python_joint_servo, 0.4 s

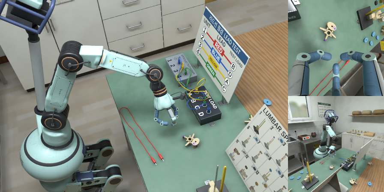R joints 20 8 96 -31 52 142, 474 -279 115, 8 -53 -84, -82 -52 25, 25, tips 0 -21 133, 18 10 133, -18 11 133. Torso joints 51. Base. Camera 178 -1123 1322, 15 65 -74, 94 -32 -10
arm.servo_j([0.343, 0.135, 1.668, -0.537, 0.908, 2.474])
arm.gripper.move(0.025)
arm.move_thumb(0.000, -0.021, 0.133)
arm.move_index(0.018, 0.010, 0.133)
arm.move_middle(-0.018, 0.011, 0.133)
torso.move(0.051)
base.move(0.000, 0.000, 0.000)

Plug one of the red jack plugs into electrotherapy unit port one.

arm.servo_j([0.443, 0.063, 1.860, -0.549, 0.834, 2.542])
arm.move_thumb(0.000, -0.020, 0.132)
arm.move_index(0.017, 0.010, 0.133)
arm.move_middle(-0.018, 0.010, 0.133)
